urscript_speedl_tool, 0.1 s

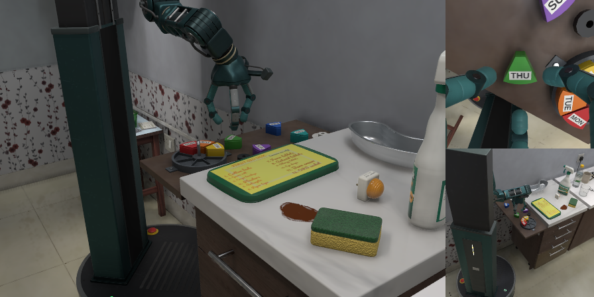R 9 356 1078, 0 100 0, -79 0 -61, 54, tips 0 -36 152, 31 18 153, -30 17 152. Base. Camera 391, -1 37 93, 100 4 0

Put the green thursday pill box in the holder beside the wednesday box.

speedl(in_tool([0.000, 0.000, 0.000, 0.00, 0.00, 0.00]), a=5)
rq_move(162)
set_thumb([0.000, 0.000, 0.000])
set_index([0.000, 0.000, 0.000])
set_middle([0.000, 0.000, 0.000])
set_base([0.000, 0.000, 0.00])
